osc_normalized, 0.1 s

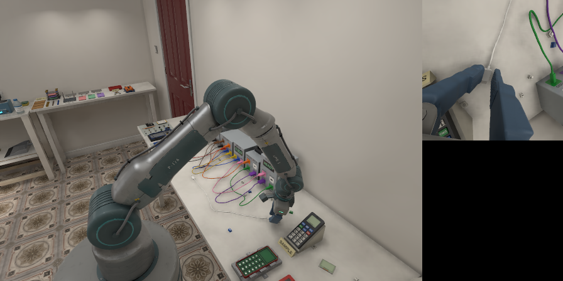R 595 -5 33, 6 30 -95, 67 69 26, 18. Base. Camera 45 -533 776, 41 78 -47, 87 -49 -5

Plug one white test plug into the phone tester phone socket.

[0.003, 0.004, -0.027, 0.005, 0.004, -0.005, 0.59, 0.000, 0.000, 0.000]
